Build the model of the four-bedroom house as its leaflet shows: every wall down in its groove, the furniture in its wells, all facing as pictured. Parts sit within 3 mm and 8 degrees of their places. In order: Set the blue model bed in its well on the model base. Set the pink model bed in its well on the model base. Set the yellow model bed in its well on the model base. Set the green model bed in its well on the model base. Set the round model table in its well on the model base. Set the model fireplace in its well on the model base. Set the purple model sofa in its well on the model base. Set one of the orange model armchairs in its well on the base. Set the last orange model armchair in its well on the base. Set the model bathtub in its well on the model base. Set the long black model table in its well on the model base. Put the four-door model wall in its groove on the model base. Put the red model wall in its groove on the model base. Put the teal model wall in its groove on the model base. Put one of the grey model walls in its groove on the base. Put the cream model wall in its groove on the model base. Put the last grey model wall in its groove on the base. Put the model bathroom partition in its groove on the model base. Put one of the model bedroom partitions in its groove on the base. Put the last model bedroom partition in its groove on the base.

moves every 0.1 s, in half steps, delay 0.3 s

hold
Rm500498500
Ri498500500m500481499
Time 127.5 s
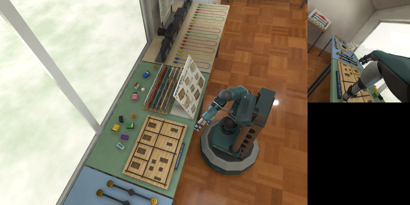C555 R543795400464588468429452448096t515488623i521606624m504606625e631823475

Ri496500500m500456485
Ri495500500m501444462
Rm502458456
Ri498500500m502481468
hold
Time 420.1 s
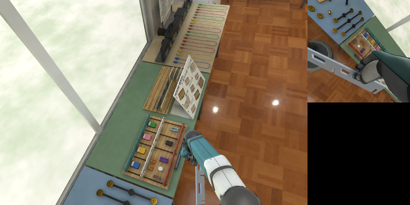C555 R522761336555582485424557531000t515539624i523554626m505555625e537652268

B507499540
R497498497 B511500554
B513500565
R499500502 B514500573
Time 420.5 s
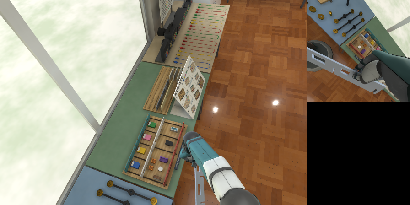C555 R520761336555582486423557529000t515539624i523554626m505555625e536652267

B515500575
B515500576
B514500571
R500500500 B512500563
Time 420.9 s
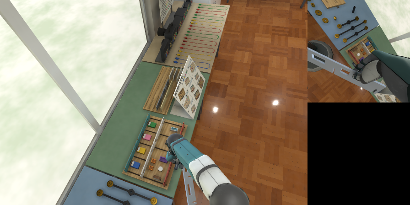C555 R502761335557582496419557516000t515539624i523554626m505555625e529652271

B510500551
B507500536
B504500519
R503500500
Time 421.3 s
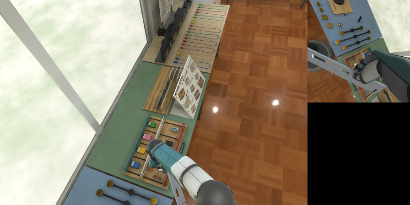C555 R481761331557582507418557500000t515539624i523554626m505555625e521652273

R504498501
hold
hold
hold
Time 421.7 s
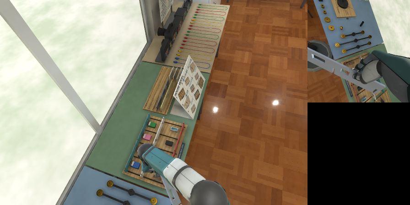C555 R474761328556582511418557494000t515539624i523554626m505555625e518652273

R500500500
hold
hold
R503508518503512503500
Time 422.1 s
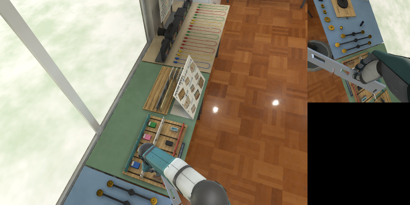C555 R475761328556582511418557494000t515539624i523554626m505555625e518652273

R508516538505526507500
R513526563507542511500
R517534581510552513500
R519538590512558517500
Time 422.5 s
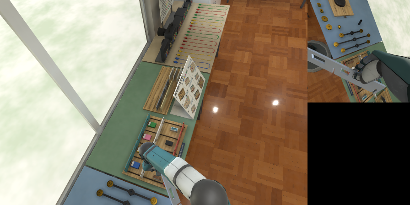C555 R475762331555583509417556500000t515539624i523554626m505555625e518652274

R522540593513560519500
R524540594513560519500
R525540596512558520500
R525542598513558521500
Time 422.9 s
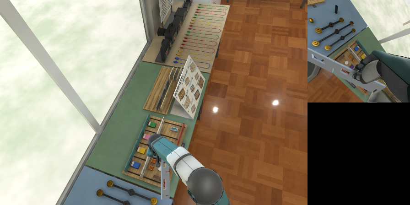C555 R478769347547588494419546536000t515539624i523554626m505555626e517656283

R527544600514558524500
R528544598515558525500
R530544599514558527500
R529546601516556528500
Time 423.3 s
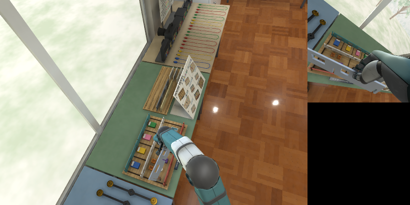C555 R483779367529594485437531571000t515539624i523554626m505555626e518662294

R529548601517554530500
R530548602516554531500
R532548603516554534500
R530552605516552537500
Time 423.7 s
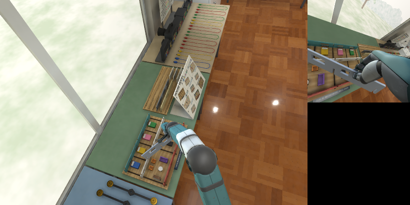C555 R487789388504599487468513594000t515539624i523554626m505555626e519671306

R530552605516550537500
R532554606518548538500
R530554602518546541500
R528550592516540537500
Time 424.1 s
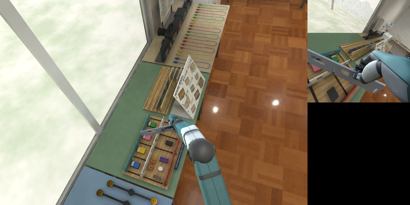C555 R492799411477597501505500600000t515539624i523554626m505555626e522685319

R525542577515532533500
R518538551511520522500
R510532526507510511500
R505520509505504504500
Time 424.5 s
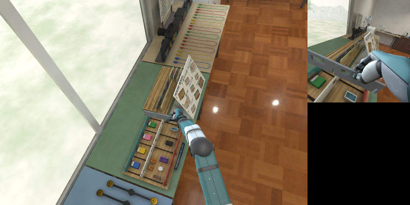C555 R497810432455587522537495593000t515539624i523554626m505555626e525704329

R503506503503502503500
hold
hold
hold
